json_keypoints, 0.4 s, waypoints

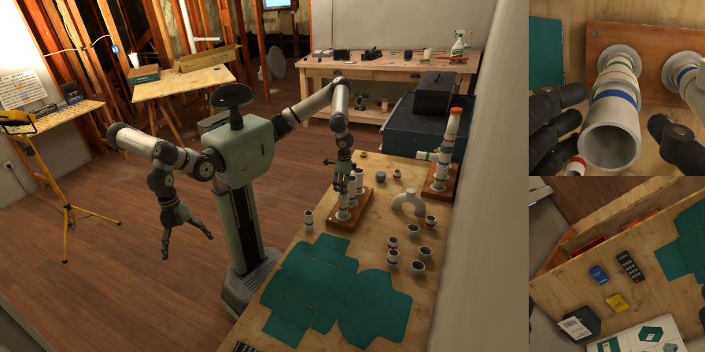R 404 -497 400, 16 -1 -99, 14 99 1, 126, tips 0 -75 145, 23 74 147, 0 74 147, -23 74 147. L 452 257 217, 3 -4 -100, -30 95 -5, 50, tips 0 33 145, 23 -31 146, 0 -35 147, -23 -32 147. Base. Camera 1164 -714 1102, -67 50 -55, 66 74 -13
{"right": {"points": [384.3, -495.8, 518.5, 393.7, -569.8, 399.5, 413.9, -425.1, 400.8], "thumb": [0.0, -75.3, 145.1], "index": [23.0, 73.7, 146.7], "middle": [0.0, 73.7, 146.7], "ring": [-23.0, 73.7, 146.7]}, "left": {"points": [449.2, 262.0, 337.1, 441.8, 290.5, 215.6, 462.7, 223.5, 218.9], "thumb": [0.0, 33.2, 145.1], "index": [23.0, -30.6, 146.2], "middle": [0.0, -34.7, 146.6], "ring": [-23.0, -31.5, 146.8]}, "base": [0.0, 0.0, 0.000]}

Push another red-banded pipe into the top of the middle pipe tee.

{"right": {"points": [384.2, -495.8, 518.5, 393.6, -569.8, 399.5, 413.8, -425.1, 400.8], "index": [23.0, 73.6, 146.8], "middle": [0.0, 73.6, 146.8], "ring": [-23.0, 73.6, 146.8]}, "left": {"points": [472.3, 265.5, 380.3, 469.6, 298.2, 258.4, 487.7, 222.1, 262.7], "thumb": [0.0, 39.3, 145.0], "index": [23.0, -37.9, 146.2], "middle": [0.0, -38.9, 146.6], "ring": [-23.0, -38.0, 146.7]}, "base": [0.0, 0.2, 0.000]}
